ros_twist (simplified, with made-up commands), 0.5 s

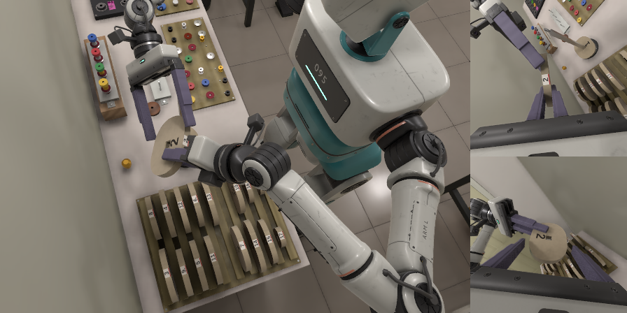R 491 -29 361, 9 92 -37, 61 -34 -71, 123. L 505 41 366, 46 -56 -69, -62 35 -70, 15. Base. Camera 553 338 1057, -23 -33 -92, -92 39 8

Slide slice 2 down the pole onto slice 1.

right_twist: {linear: {x: 0.036, y: 0.063, z: -0.001}, angular: {x: 0.01, y: -0.01, z: 0.02}}
right_gripper: {position: 0.123}
left_twist: {linear: {x: 0.000, y: 0.000, z: 0.000}, angular: {x: 0.00, y: 0.00, z: 0.00}}
left_gripper: {position: 0.011}
cmd_vel: {linear: {x: 0.000, y: 0.000}, angular: {z: 0.000}}
